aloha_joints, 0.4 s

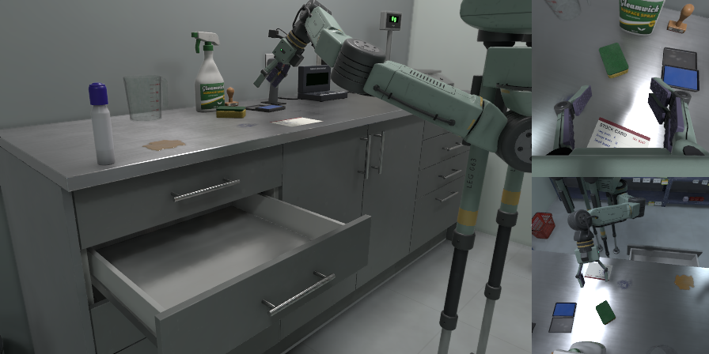R joints 52 111 78 68 108 86 -54, 310 -724 966, 27 -58 -77, -91 -41 -1, 90. Torso joints 480. Camera 1125 317 1076, -59 -75 -30, -79 62 0
[0.899, 1.935, 1.361, 1.187, 1.878, 1.501, -0.947, 0.75, 0.480]

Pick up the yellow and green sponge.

[1.120, 1.886, 1.518, 0.799, 2.031, 1.418, -1.010, 0.75, 0.480]
